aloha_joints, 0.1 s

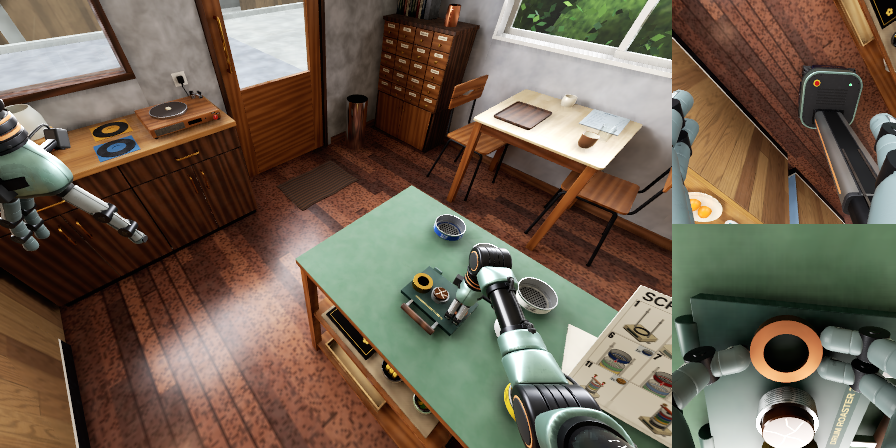R joints 19 16 68 15 -88 -143, 516 -363 14, 0 0 -100, -74 68 0, 45, tips 0 -32 130, 12 31 130, -12 31 130. L joints -5 143 117 -41 65 -73, 411 362 472, 0 0 -100, 0 -100 0, 126, tips 0 75 145, 12 -74 147, -12 -74 147. Torso joints 820. Base. Camera 133 0 782, 69 -1 -72, -2 -100 0
[-0.082, 2.498, 2.034, -0.723, 1.127, -1.270, 1.00, 0.000, 0.075, 0.145, 0.012, -0.074, 0.147, -0.012, -0.074, 0.147, 0.340, 0.271, 1.185, 0.255, -1.534, -2.500, 0.36, 0.000, -0.032, 0.130, 0.012, 0.031, 0.130, -0.012, 0.031, 0.130, 0.820, 0.000, 0.000, 0.000]

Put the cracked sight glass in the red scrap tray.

[-0.082, 2.498, 2.034, -0.722, 1.127, -1.270, 1.00, 0.000, 0.075, 0.145, 0.012, -0.074, 0.147, -0.012, -0.074, 0.147, 0.334, 0.277, 1.229, 0.260, -1.570, -2.491, 0.38, 0.000, -0.034, 0.131, 0.012, 0.033, 0.132, -0.012, 0.034, 0.132, 0.820, 0.000, 0.000, 0.000]
